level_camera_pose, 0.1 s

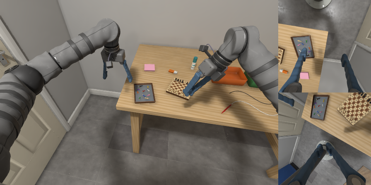R 210 432 429, -39 92 4, 84 33 43, 11. L -112 480 580, 3 100 6, -98 2 20, 124. Camera 629, 0 71 70, 100 0 0
R553608357461592504584533543011 L472620395503600506402502520124

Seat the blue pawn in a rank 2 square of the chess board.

R552608357454589505587546484011 L478622397503600507402502521124
